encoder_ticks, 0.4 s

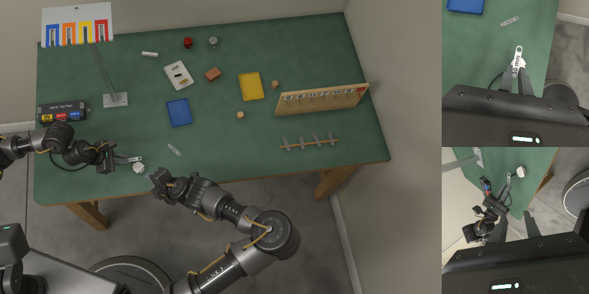R joints 116 40 -124 130 -21 -3 24, 450 -83 250, 16 68 -72, -40 -62 -68, 34. L joints 57 31 -62 112 -71 -33 -93, 531 80 100, 37 -47 -80, -86 -49 -12, 13. Torso joints 746. Base. Camera 130 -395 1518, 37 10 -92, 34 -94 3
3370,2502,634,3532,1809,2015,2319,34,2698,2399,1348,3325,1245,1668,986,13,746,0,0,2048

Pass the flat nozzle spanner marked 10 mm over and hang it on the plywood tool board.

3322,2501,635,3511,1782,2034,2480,35,2753,2368,1250,3412,1249,1626,1068,0,747,0,0,2048
